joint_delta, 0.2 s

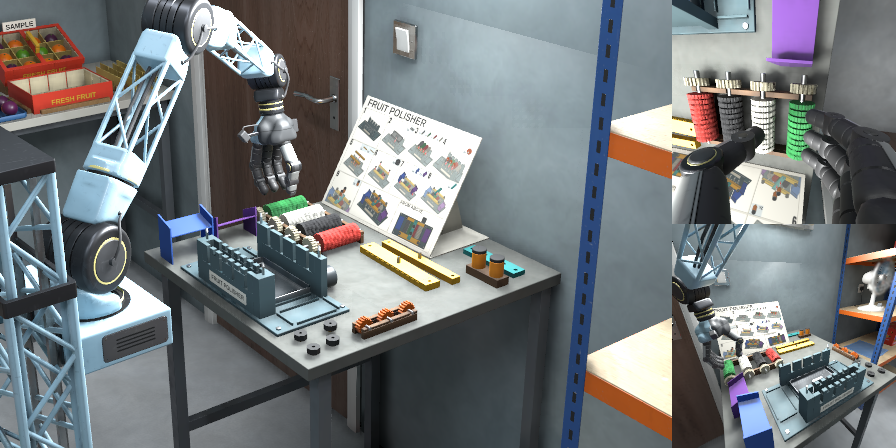R joints -21 36 9 86 -17 65 -51, 721 270 102, -2 -22 -98, 4 98 -22, 52, tips 0 -38 176, 30 36 178, 0 37 178, -30 37 178. Torso joints 387. Base. Camera -761 -1801 1104, 57 72 -40, 78 -62 0

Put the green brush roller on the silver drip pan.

R481534494461487510516498t500501500i500500500m500499500r500500500 B500500500
